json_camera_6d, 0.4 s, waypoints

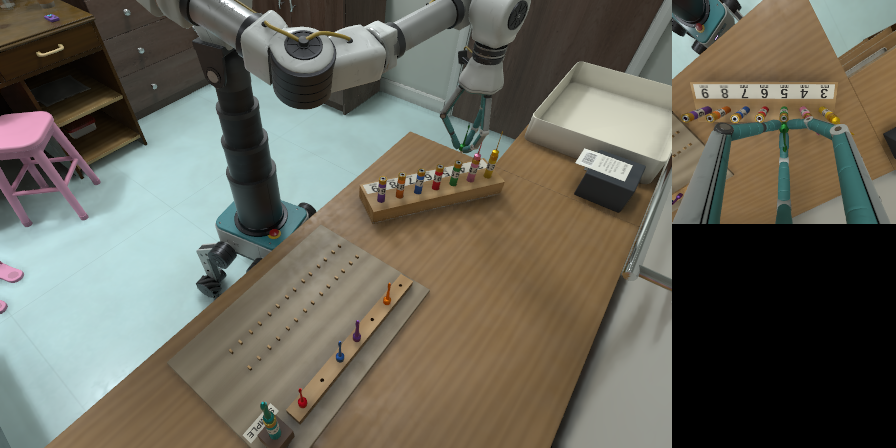R 290 -179 919, 1 67 74, 97 16 -16, 10, tips 0 -11 198, 10 6 199, -9 6 199. Base. Camera 724, -1 -67 -74
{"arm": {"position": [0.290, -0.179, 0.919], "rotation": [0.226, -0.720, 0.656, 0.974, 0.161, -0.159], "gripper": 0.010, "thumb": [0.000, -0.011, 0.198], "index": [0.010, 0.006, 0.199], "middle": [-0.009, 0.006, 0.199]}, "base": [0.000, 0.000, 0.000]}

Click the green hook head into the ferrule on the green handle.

{"arm": {"position": [0.290, -0.169, 0.931], "rotation": [0.227, -0.713, 0.663, 0.974, 0.149, -0.173], "gripper": 0.018, "thumb": [0.000, 0.007, 0.190], "index": [-0.016, -0.011, 0.186], "middle": [0.016, -0.010, 0.186]}, "base": [0.000, 0.000, 0.000]}
